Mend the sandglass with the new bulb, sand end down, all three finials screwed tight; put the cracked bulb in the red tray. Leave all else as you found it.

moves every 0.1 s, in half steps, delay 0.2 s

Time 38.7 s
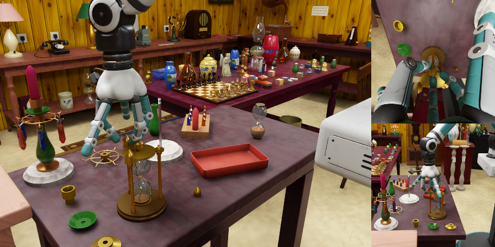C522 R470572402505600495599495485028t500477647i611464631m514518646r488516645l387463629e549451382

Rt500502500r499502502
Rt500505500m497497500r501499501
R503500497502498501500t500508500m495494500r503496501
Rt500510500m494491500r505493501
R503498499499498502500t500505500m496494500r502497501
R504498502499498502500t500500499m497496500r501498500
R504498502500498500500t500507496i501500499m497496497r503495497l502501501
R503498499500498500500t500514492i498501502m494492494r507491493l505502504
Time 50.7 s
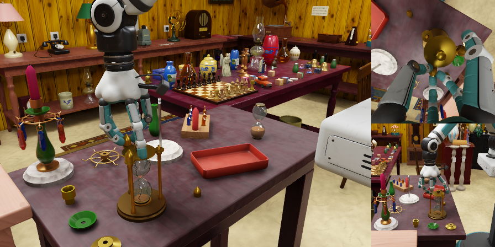C522 R470572401503600497408502462013t500485646i589471645m508512646r491511646l411471645e549451382

R505496498496396505500
R504496500498396504500
R503498499498396504500
R503498499497396503500
R504496500497396503500
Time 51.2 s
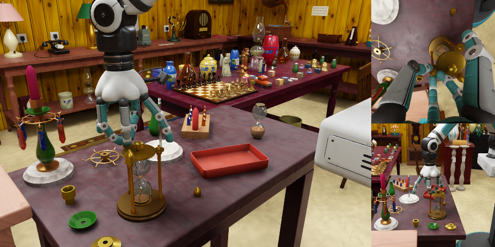C522 R470572401503600497482498402013t500485645i589471645m509512646r492512646l411471645e550451382

R504496500496396505500
R504496500496396505500
R504496500497404503500
R503498499498416504500
R503498499499446502500
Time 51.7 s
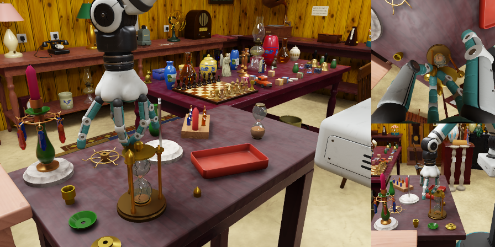C522 R470572401503600496572495431013t500485645i589471645m509512646r492512646l411471645e550451382

R504496500499478502500
hold
hold
Rt500511494m494492494r507492494
R503498499500502500500t500505498m497496498r503497498
